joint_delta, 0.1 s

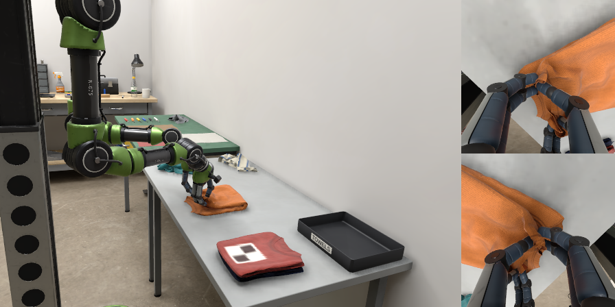R joints -21 -9 99 11 -44 166, 458 -53 844, 9 8 -99, -86 -51 -11, 0, tips 0 -9 142, 12 8 144, -12 8 145. L joints -20 -9 99 12 -44 165, 459 57 843, 9 -7 -99, 85 -51 11, 0, tips 0 6 143, 12 -8 145, -12 -7 145. Torso joints 733. Base. Camera 31 -1201 1372, 40 88 -27, 91 -40 5

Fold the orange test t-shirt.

R497502490496502504500t500506497i500496498m500495498 L498502490497500501500t500494497i500506498m500505498 B500500500
